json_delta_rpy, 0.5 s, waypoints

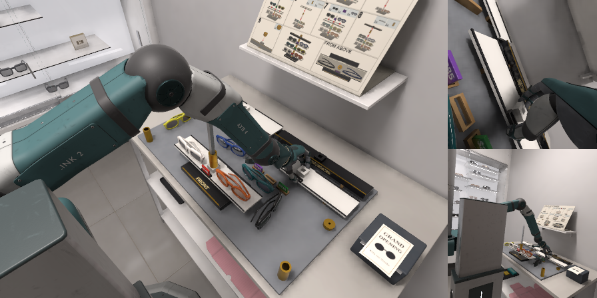R -71 -682 51, -35 -22 -91, 23 -96 14, 49, tips 15 13 124, 21 78 125, 4 76 125. Base. Camera -332 -161 712, 55 -44 -71, -65 -76 -3

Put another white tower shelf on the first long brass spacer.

{"arm": {"position": {"x": 0.5, "y": 2.6, "z": 33.0}, "rotation": {"roll": -0.1, "pitch": 0.0, "yaw": 0.0}, "grip": 0.36, "thumb": {"thumb_x": 1.0, "thumb_y": 20.8, "thumb_z": -3.0}, "index": {"index_x": -0.1, "index_y": -14.0, "index_z": -2.0}, "middle": {"middle_x": 0.0, "middle_y": -7.9, "middle_z": -1.9}}, "base": {"forward": 0.1, "left": 0.0, "turn_left": 0.0}}
